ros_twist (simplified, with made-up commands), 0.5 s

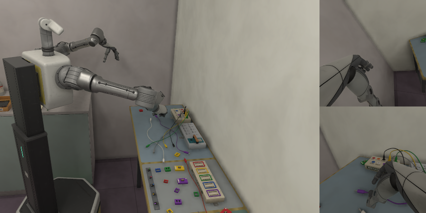R 676 -290 44, 27 54 -80, 90 -44 0, 9, tips 17 33 122, 18 69 124, 7 47 80, -11 43 71. L 637 223 335, 0 0 -100, -100 0 0, 104, tips 9 10 133, 25 -112 135, 7 -113 135, -11 -113 131. Base. Camera -546 -1464 901, 65 63 -42, 71 -70 5

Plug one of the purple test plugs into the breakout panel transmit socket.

right_twist: {linear: {x: 0.001, y: 0.003, z: -0.017}, angular: {x: 0.03, y: 0.00, z: 0.00}}
right_gripper: {position: 0.009}
right_thumb: {thumb_x: 0.000, thumb_y: 0.000, thumb_z: 0.000}
right_index: {index_x: 0.000, index_y: 0.000, index_z: 0.000}
right_middle: {middle_x: 0.000, middle_y: 0.000, middle_z: 0.000}
right_ring: {ring_x: 0.000, ring_y: 0.000, ring_z: 0.000}
left_twist: {linear: {x: 0.000, y: 0.001, z: 0.000}, angular: {x: 0.00, y: 0.00, z: 0.00}}
left_gripper: {position: 0.104}
left_thumb: {thumb_x: 0.000, thumb_y: 0.000, thumb_z: 0.000}
left_index: {index_x: 0.000, index_y: 0.000, index_z: 0.000}
left_middle: {middle_x: 0.000, middle_y: 0.000, middle_z: 0.000}
left_ring: {ring_x: 0.000, ring_y: 0.000, ring_z: 0.000}
cmd_vel: {linear: {x: 0.000, y: 0.000}, angular: {z: 0.000}}
